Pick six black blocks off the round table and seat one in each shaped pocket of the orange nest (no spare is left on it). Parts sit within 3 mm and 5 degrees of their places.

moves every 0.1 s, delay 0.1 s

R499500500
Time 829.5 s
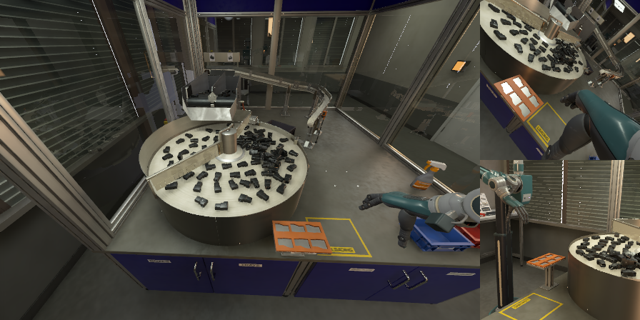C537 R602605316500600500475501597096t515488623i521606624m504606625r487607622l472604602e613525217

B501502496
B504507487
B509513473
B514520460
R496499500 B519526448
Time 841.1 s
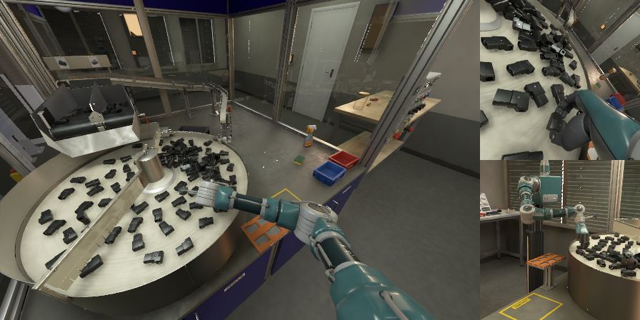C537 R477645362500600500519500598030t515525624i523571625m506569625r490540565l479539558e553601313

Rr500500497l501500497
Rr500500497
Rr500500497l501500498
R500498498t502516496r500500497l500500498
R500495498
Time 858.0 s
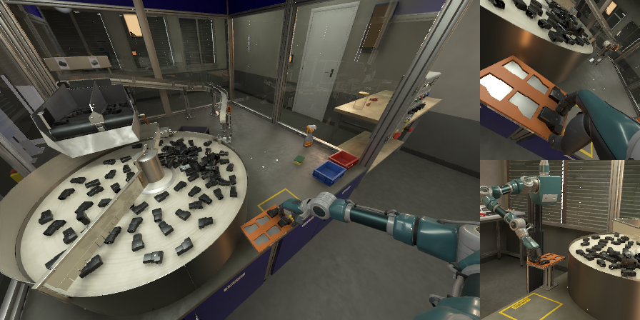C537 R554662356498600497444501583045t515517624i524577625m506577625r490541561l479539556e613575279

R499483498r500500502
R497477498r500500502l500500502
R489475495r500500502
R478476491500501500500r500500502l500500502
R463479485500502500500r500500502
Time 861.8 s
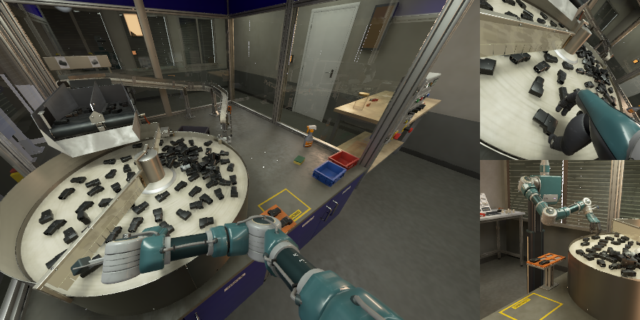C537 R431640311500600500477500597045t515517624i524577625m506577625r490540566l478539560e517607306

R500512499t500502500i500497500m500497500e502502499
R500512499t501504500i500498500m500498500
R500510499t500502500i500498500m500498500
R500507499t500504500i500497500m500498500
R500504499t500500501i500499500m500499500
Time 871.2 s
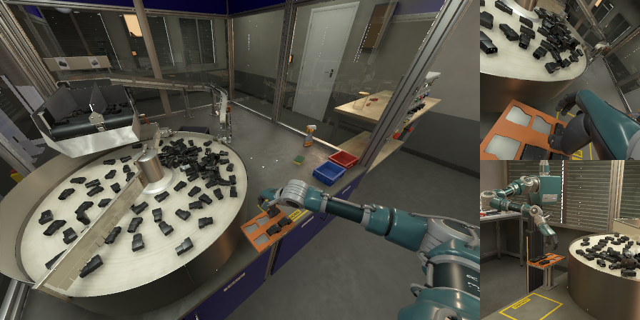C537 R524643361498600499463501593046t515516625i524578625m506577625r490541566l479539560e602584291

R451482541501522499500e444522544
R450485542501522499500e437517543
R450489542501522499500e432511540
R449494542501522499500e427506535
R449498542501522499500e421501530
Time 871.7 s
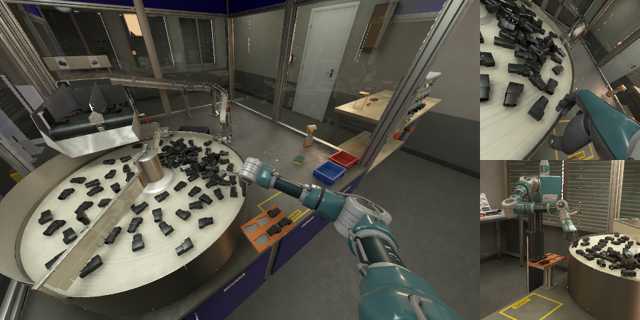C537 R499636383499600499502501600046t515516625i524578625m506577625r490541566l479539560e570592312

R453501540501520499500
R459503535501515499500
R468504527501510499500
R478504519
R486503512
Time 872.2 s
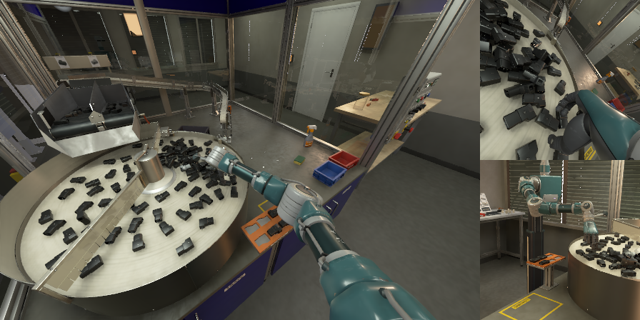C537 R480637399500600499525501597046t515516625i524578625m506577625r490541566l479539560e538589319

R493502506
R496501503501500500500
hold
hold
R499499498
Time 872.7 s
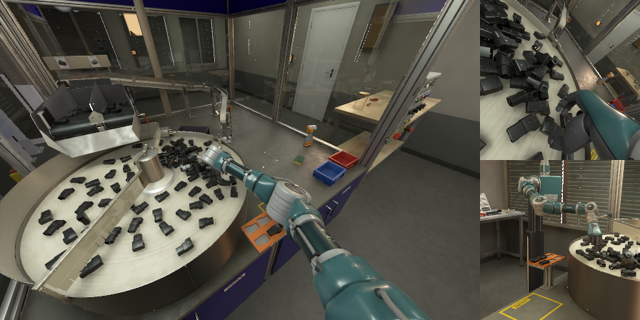C537 R478638402500600500525500597046t515516625i524578625m506577625r490541566l479539560e534588319

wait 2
R499503498
R499506498
R499510498501500500500
R499512498t500503500i500497500m500497500
R499512498t500504500i499498500m500498500
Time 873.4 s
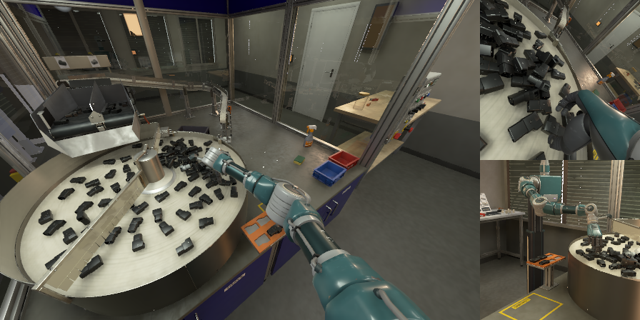C537 R478642401500600501525499597045t515517625i524577625m506576625r490541566l479539560e533590319

R500510498t500510498i499495499m500496499r500500498l500501498
R500507499t500502500i500498500m500499500r500499500l501500500
R500504499t500498500
Rl500500501
R499500498t500498500r500500501
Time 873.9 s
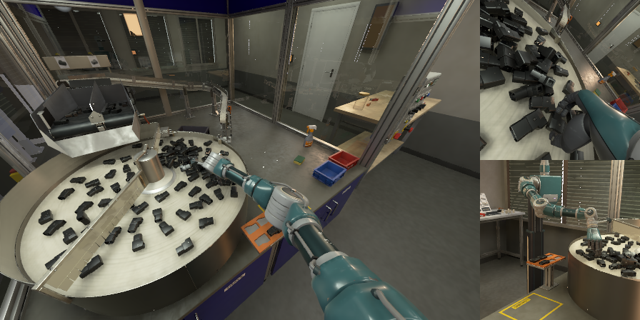C537 R478646402500600501525499597039t515521624i524574625m506574625r490540565l479539559e532591318

Rt500502500i500497500m500497500
Rt500505500i500495500m500495500
Ri500495500m500495500
Rt500504500i500495500m500495500
Rt500499500i500499500m500495500
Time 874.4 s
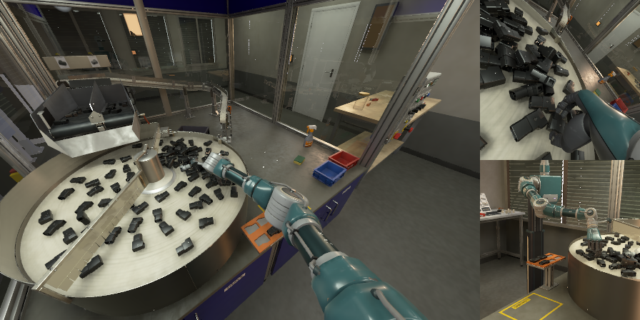C537 R478646401500600501525499597032t515523624i524570626m506569625r490540566l479539560e532591318

Rt500502500i499498500m500499500
Rt501510498i499495499m500498499r500500498l500500498
R500496498t501517496i499492498m500495498r500500497l501500497
R500493498t501513497i500494498m500496498r500500497
R500487499t501513497i499492498m500494498r500500497l501501497
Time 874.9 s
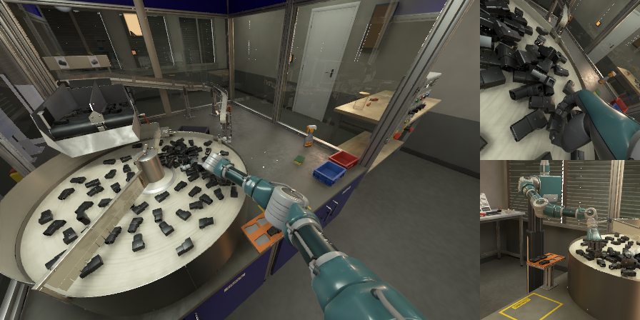C537 R478645401500600501525499597030t515524624i524569626m506568625r490540564l479539557e533591318

R499483499r500500497
R499482498t501513497r500500497l500500498
R500485498t502514497m500493498r500500497l500500498
R500489498l500500498
R499493499t502515497i499491498r500501497l500501498
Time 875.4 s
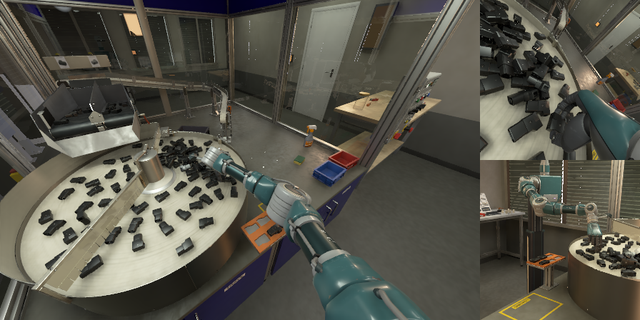C537 R478638401500600501525499597030t515524624i524569625m507568625r490540559l479540554e534589319

Rt501515497l500501498
hold
R500499498
Rr500501499l500501499
Rt502516496
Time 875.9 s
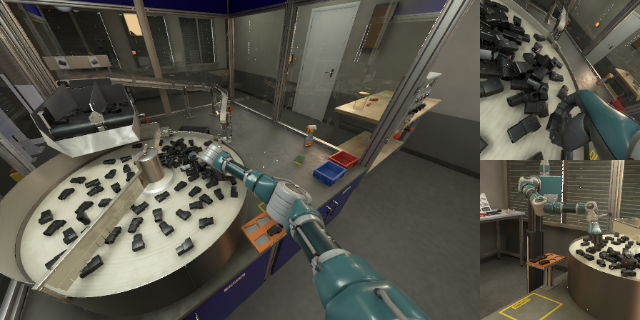C537 R478637401500600501525499597030t515524624i524569625m507568625r490541557l478541552e534588319

R503499495t502517496r500502499e505498501
R508498490i499491498m499493497
R517496482500497500500m499492497
R525496474500494499500r499501500
R535496465501488498500t502518496i499490498
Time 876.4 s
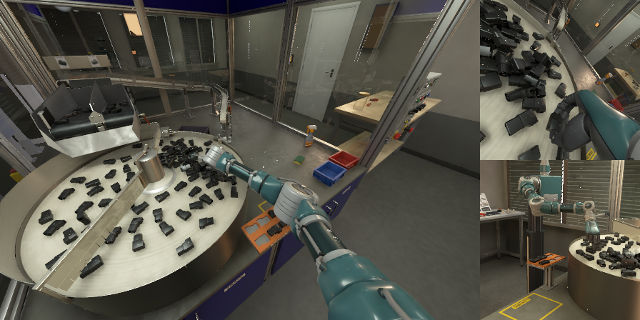C537 R483636397500600501523499597029t515524624i524569626m506567625r490543556l478542551e546590318

R540497459502481498500e571506484
R544499455503478498500e576501477
R545501453503477498500e574496471
R545502453503477498500
R543504455502477498500
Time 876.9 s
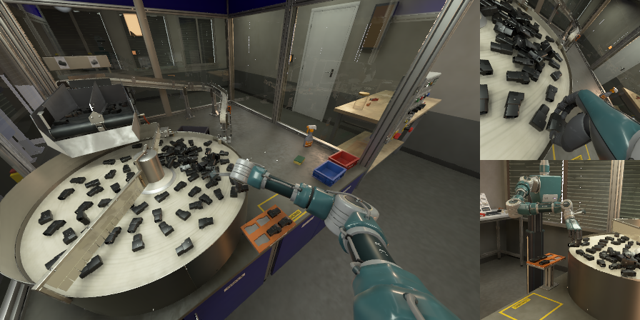C537 R504635376502600507489493599029t515524624i524569626m506567625r490543556l478542551e583591306

R539508459502479498500
R534513464502481499500
R527520472502484500500
R520525480502487500500
R513532486501491500500
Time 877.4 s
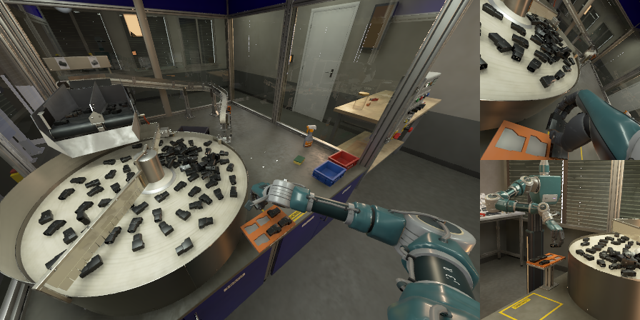C537 R522642359501599513457489590029t515524624i524568626m506567625r490543556l478542551e604584289

R508536491500495500500
R504531495
R501522498
R499513499e498503501
R499507498
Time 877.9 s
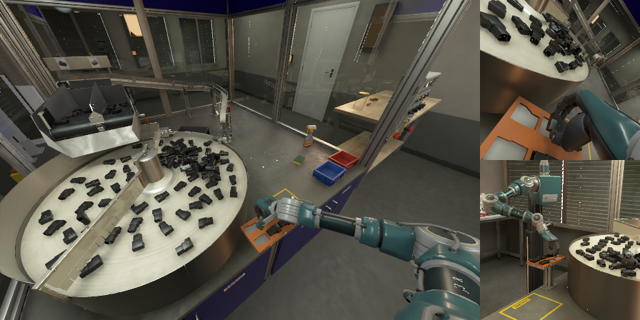C537 R525657356501599513451489586029t515524624i524568626m506567625r490543556l478542551e605588286

hold
hold
R499500499
R499500499
hold
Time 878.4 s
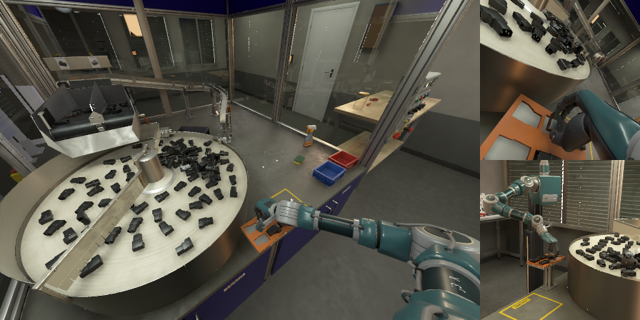C537 R525658356500599513451489586029t515524624i524568626m506567625r490543556l478542551e604588287

R499502499501500499500
R498506499502499499500
R498507498
R499505498
R499502498499501500500
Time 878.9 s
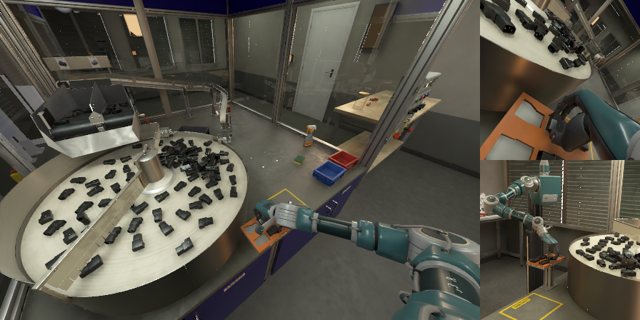C537 R525661356501599514450488586029t515524624i524568626m506567625r490543556l478542551e604589286

R499502497497501500500
R499503499492500501500
R500503502489500501500t501514497i499492498m500494498
R500501502491500501500t500505499i499497499m500498499
R499500501t500499500i500501500m500501500
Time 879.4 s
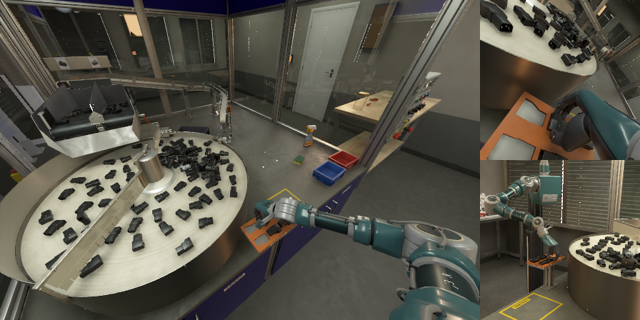C537 R525662356500600502451498587030t515523625i524569626m506568625r490543556l478542551e602588289

Rt500499500i500501500m500501500
Rt500499500i500502500m500502500
Rt500498500i500502500m500502500
Rt500495500i500506500m500505500r500499501l500499501
Rt500494500i500507500m500507500r500500503
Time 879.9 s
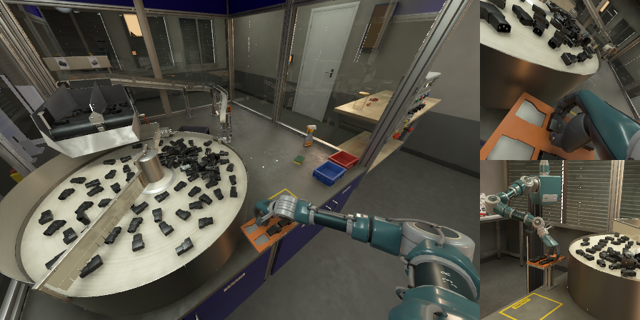C537 R524662356500600501451499587038t515520625i524573626m506572625r490543556l478542551e602588289

Rt500496500i500505500r500499504l501498505
Ri499501500r500499503l501499503
Rr500498506l501499506
R500497499
R500493499r500499504l500499504
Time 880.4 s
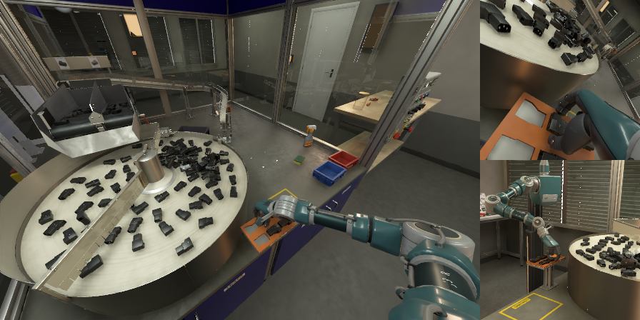C537 R525662356500600501451499587046t515516625i523577626m506577625r490541564l479539558e602588289

R499486499t500501500
R499479498r500500501
R498471499500499500500
R498463499500498499500
R495462500500497500500
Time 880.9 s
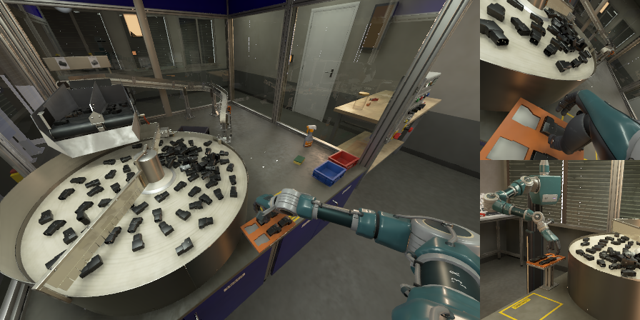C537 R524650356500600501450499587046t515517625i523577626m506577625r490540566l478539560e604584289

R492465501500495500500
R483473506500493500500e494491512
R472480510500492500500e484499520
R457487516500490500500e471507529
R446491521500487500500
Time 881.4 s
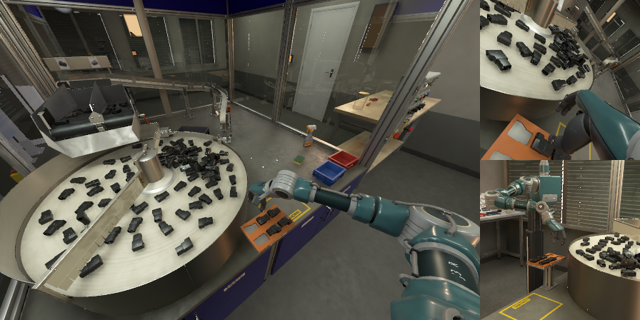C537 R513637361500600501440499580045t515517625i523577626m506577625r490540566l478539560e598582297

R438494524500485500500
R437497525500485500500
R436498524500486500500
R437498524500486500500
R436499524501485500500
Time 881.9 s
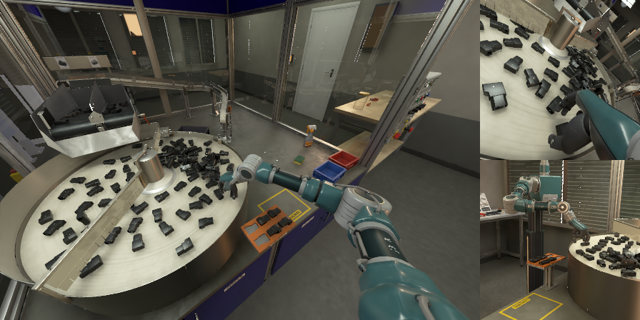C537 R481636374500600499421501561045t515517625i523577626m506577625r490540566l478539560e570586315

R437500525501485501500
R440501523501487501500
R445501522501490500500
R455503517501494500500
R467503513501497501500
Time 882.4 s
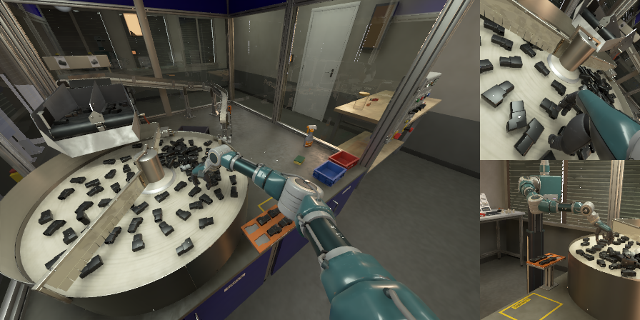C537 R452637385501600499410501543045t515517625i523577626m506577625r490540566l478539560e535584321

R480504508
R489501504
R495501501
hold
hold
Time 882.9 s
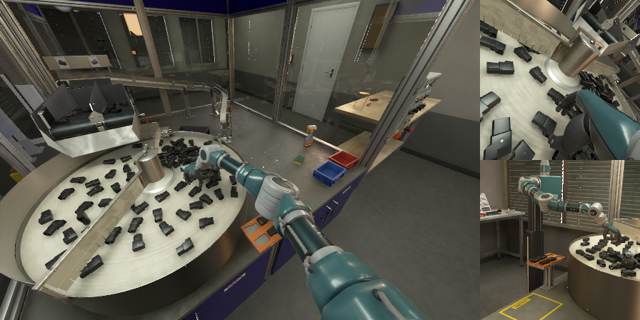C537 R446638388500600500409500542045t515517625i523577626m506577625r490540566l478539560e525583320

hold
hold
hold
R500499497
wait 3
R500503497500500499500
R501506496
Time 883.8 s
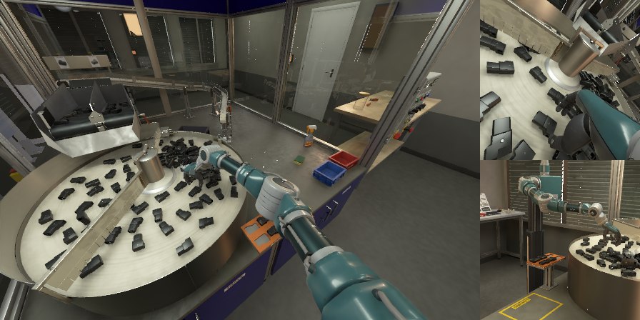C537 R447638388500600500409500542045t515517625i523577626m506577625r490540566l478539560e525583320

R501511496
R501512498501500499500t500503500i500497500m500497500
R500513498t501504499i500497499m500498499
R500511498t501510498i500494499m500496499r500500498l501501498
R500508498t500501500i500499500m500499500r500500501l501500500
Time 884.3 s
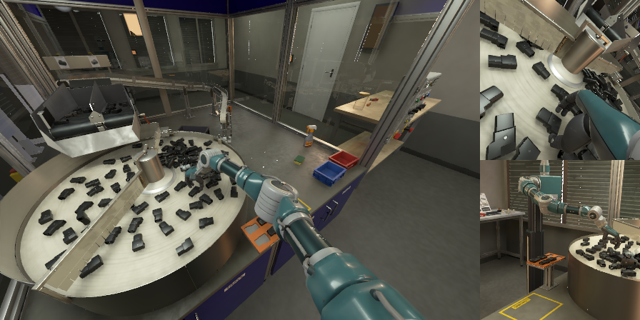C537 R447644387501600500409501542039t515520624i523574625m506575625r490540566l478539560e524586319

R500503498r500500501
R500501498t500496501i500502500l500500501
Rt500498500i500501500e498496501
Rt500503500i500497500m500498500
Rt500505500i500495500m500496500
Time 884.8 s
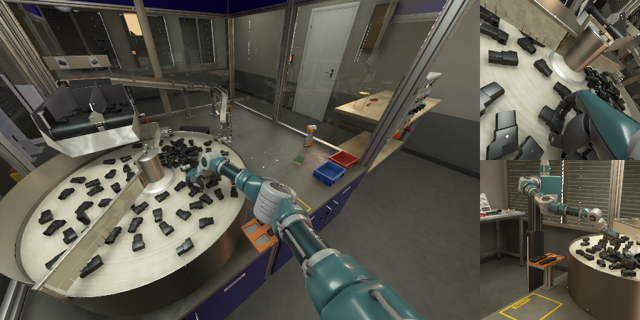C537 R447646388501600501409501542040t515520624i523574625m506574625r490540566l479539560e524586319

Rt500505500i500495500m500496500
Rt500499500i500499500m500496500
Rt500501500i500499500m500501500
Rt501508498i500496499m500498499r500500499l500500499
Rt501515497i499493499m500496499r500500497l501500497
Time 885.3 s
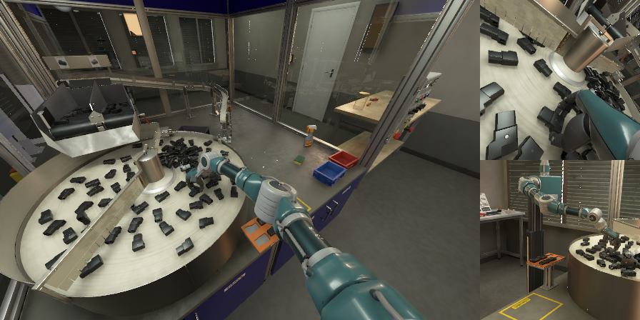C537 R447646388501600501409501542032t515523624i524570626m506571625r490540565l479539559e524586319

R499496498t501518496i499491498m500492498
R499492498r500500497l501501497
R500487498i499490497m500491497r500500497
R500484498l500500498
R500482498t502517496r500500497l500500498
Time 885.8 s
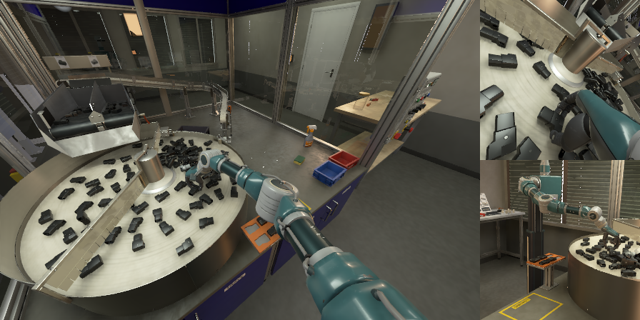C537 R447642388501600501409501542031t515524624i524570625m507570625r490540561l479540555e526584320

R499484497
R500489498m499493498r500501497l500501498
R500494498
hold
R499498498r500501498l500501498
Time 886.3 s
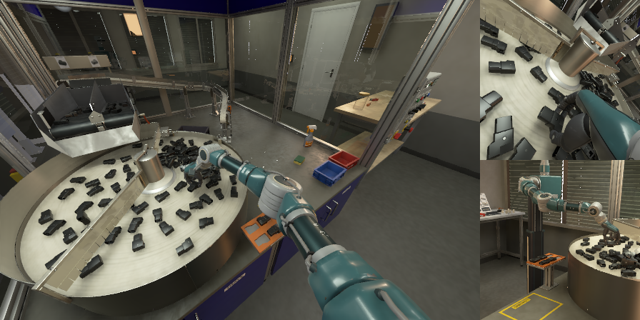C537 R447637387501600501409501542031t515524624i524570625m506570625r490541558l478541553e527582320

hold
hold
R505499494r500501499
R512498490
R524497483499501500500
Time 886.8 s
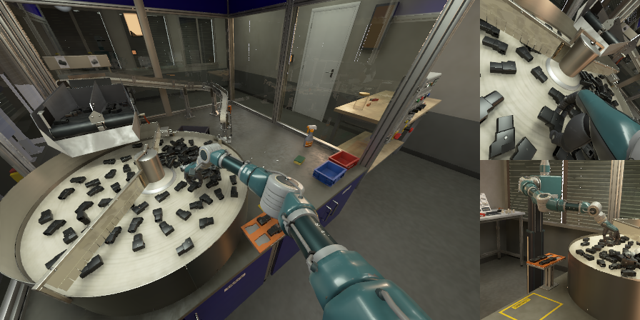C537 R451636385501600501409501542031t515524624i524570625m506570625r490543556l478542551e532583321

R534496476499503500500
R545497469498507499500
R552498465498510499500
R555499462497512499500e566499486
R556500461496513498500
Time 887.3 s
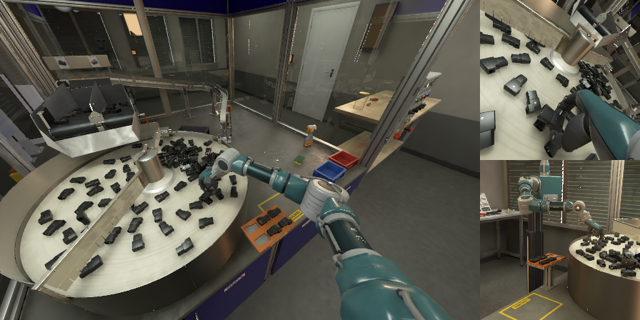C537 R475635369502600498417503556031t515524624i524570625m506570625r490543556l478542551e563585317

R556500461496513498500
R556500462496512499500
R556501462496512499500
R556503463496512499500
R555506463497512499500
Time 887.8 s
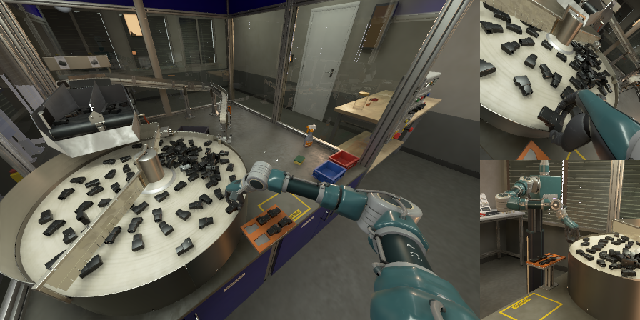C537 R501636352502600492430507571031t515524624i524570625m506570625r490543556l478542551e592582302

R552510465497512499500
R545516469497511499500
R536523475497509499500
R527531482498506500500
R519536487498503500500
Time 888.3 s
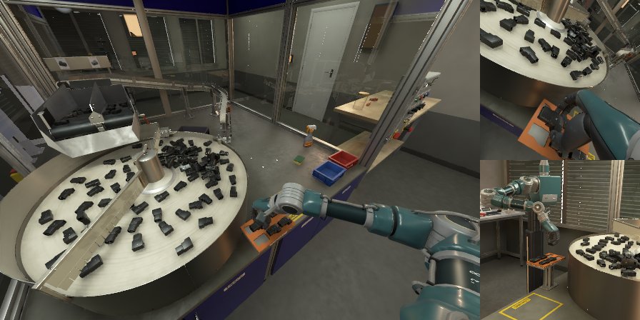C537 R523645338501599488443510582031t515524624i524570625m506570625r490543556l478542551e608578286

R511534492e503502494
R504527496
R500517498
R499510498
hold
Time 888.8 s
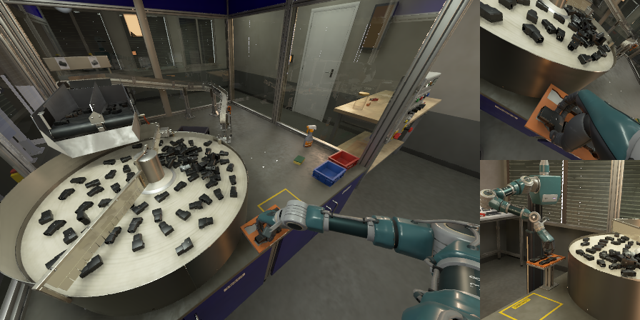C537 R526658336501599487444511582031t515524624i524570625m506570625r490543556l478542551e609580285

hold
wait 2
R499499499501501500500
R498499500
hold
hold
